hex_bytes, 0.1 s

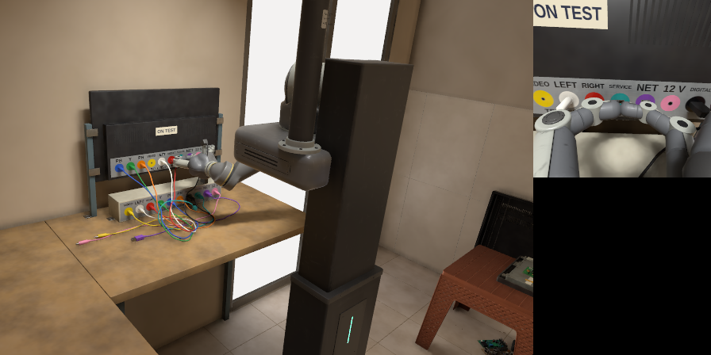R -284 484 1549, -68 3 73, 73 1 68, 0, tips 0 -14 155, 30 126 156, 0 7 157, -30 127 155. Base. Camera 675, 3 33 94, 100 -8 0

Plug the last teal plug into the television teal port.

8057FA78F8027E17F5CF28007E18008008008008008008008007F4812800800800
